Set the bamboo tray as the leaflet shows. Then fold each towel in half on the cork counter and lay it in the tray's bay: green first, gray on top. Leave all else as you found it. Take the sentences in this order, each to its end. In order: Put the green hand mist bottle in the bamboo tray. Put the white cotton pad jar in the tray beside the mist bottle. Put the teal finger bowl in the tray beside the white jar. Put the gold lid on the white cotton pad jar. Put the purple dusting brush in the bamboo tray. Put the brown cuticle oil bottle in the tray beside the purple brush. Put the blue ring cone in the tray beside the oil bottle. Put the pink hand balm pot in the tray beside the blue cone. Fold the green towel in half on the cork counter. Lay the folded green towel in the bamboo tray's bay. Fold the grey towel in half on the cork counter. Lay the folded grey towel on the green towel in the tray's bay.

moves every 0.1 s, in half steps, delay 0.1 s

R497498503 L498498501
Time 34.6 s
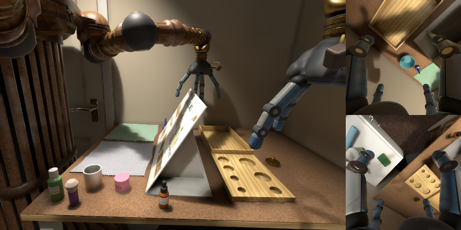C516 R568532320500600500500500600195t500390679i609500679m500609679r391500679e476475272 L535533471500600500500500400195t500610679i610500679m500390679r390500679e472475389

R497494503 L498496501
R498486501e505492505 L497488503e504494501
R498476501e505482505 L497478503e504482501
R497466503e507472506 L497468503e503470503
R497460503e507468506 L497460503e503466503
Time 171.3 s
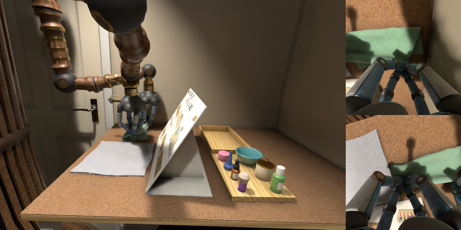C516 R455575440501600506585495552005t500485672i512497678m498509674r497496679e472471339 L467575483500600500434500575001t500510680i511502669m505490680r492494677e366522460

Ri467504474m501473479r538504469 L498494499
Rr539504469
hold
Rt500512493m501472478r540503468
Rt500488507i503503502m501508504r500503501
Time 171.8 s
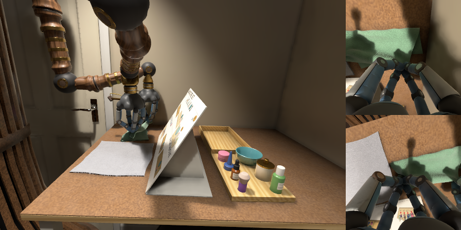C516 R454573440501600506585496552005t500485672i509497677m499509674r497497680e473470339 L467573483500600500434500575001t500510680i511502669m505490680r492494677e366522460

Rt500492507i499503502r502503500
Rm501508504
Rt500500502i496501500
Rt500504500i493500500m500502501
Rt500505500i492500501
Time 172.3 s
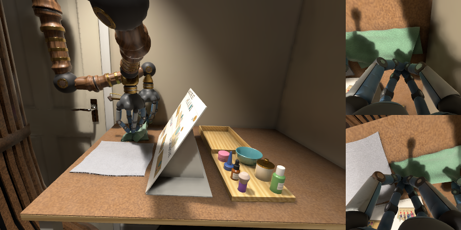C516 R454573440501600506585496552020t500478679i511500680m500517678r494499682e473470339 L467573483500600500434500575001t500510680i511502669m505490679r492494677e367522460

Rt500505500i491500500r502501499
Rt500505500i493500498
Rt500505500i493500497
Rt500505500i493500497
Rt500505500
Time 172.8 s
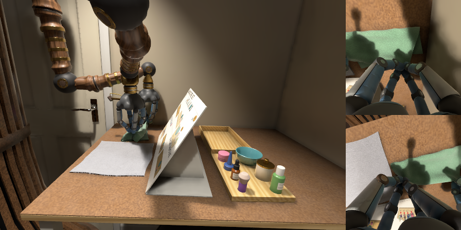C516 R454573440501600506585496552013t500485679i506501682m500518679r491501683e473470339 L467573483500600500434500575001t500510680i511502669m505490679r492494677e367522460

R492492498499496496500t500506499i496499498 L486492498499498496500
R486486498496492491500t500506499i499499496 L471484500500498492500
R487490501t500507499 L475488499500498492500
R494496500t500505497i494498493m500495498r508498493 L490496499
hold
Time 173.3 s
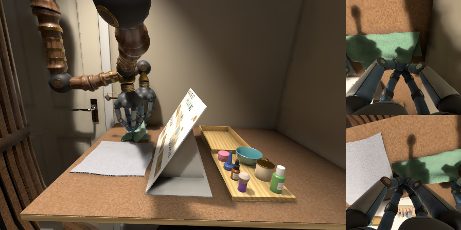C516 R452571440505600505583493555010t500489680i508503681m500519679r491503683e474468341 L463571483505600500433503574001t500510680i511502669m505490679r492494677e360522460

Rt500504497i493497496m500494498
hold
hold
Rr507498496
R498496499500498500500t500503498i495498497m500496498r506498496 L492496498501500498500
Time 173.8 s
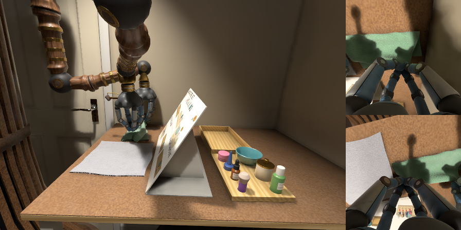C516 R453571440505600505583493555008t500489679i508502680m500517679r491502681e474468341 L464571483505600500433503574001t500510680i511502669m505490679r492494677e360522460

R507490504499494502500t500496499i503498499m500502499r497498498 L478488498502498494500
R519484507498490501500t500484500i518498500m500512500r483498499 L463478498503496490500
R523482508497486503500t500483499i526499500m500517501r474499500 L447472498504496487500
R524482511497484503500t500481500i524500500m500516501r476500500 L432470498506494485500
R522480510497486503500i515500500r485500500 L426478496506492485500
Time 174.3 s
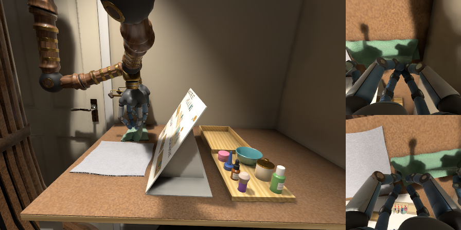C516 R458568442502600503577496564040t500471678i529501679m500531679r471501679e476464344 L453566483514599504431507572001t500510680i511502669m505490679r492494677e343521461

R523480508495486503500 L426492496504492485500
R523482508497486503500i502499500r499499500 L431508495504492487500
R517486507498490501500e508480515 L435522496505492489500
R510494503e506486510 L441532496505492489500
R502498499500498500500 L446536493503494490500
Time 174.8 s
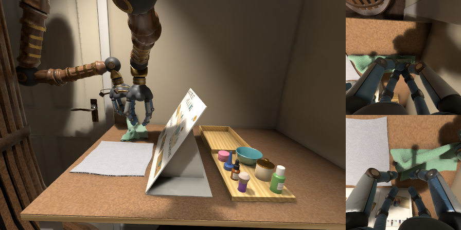C516 R462564445500600500570500571050t500465679i535500679m500535679r465500679e478460347 L436568482524597509427512567000t500510680i511502669m506490679r493494677e319515461

L454538493502496494500
L464536494501498496500
L474532495501498496500
L483526495
L491514495
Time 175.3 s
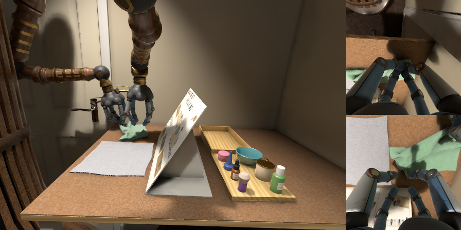C516 R463564445500600500570500571050t500465679i535500679m500535679r466500679e479459348 L427578481529595512425515564000t500509680i512503669m508490679r495493676e303508459

Li483497489
Lr532507473
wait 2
R499500518500492500500t500501500 Li483497488
R499502539500484500500t500505498i492500497m500493497r507500497
R500506554500478500500t500502500i498500500m500498500r502500500
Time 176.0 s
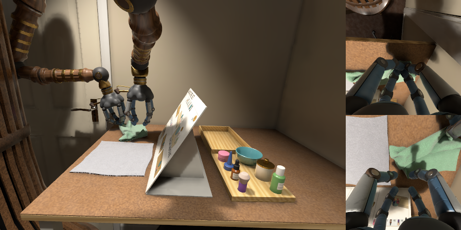C516 R463564446500600500568500573050t500465679i535500679m500535679r466500679e478459349 L426579481529595512425515565000t500510680i511503670m509490679r495493676e302508459

R500510558500476500500t500504499i494500498m500494498r506500498e493494562
R501522550501478498500t500509496i487500494m500487494r513500494
R501532540502482499500t500501500i499500500m500499500r501500500
R500544523502490501500t500504499i494500498m500494498r506500498 L497498497
R500548506t500494503i508500504m500508504r492500504
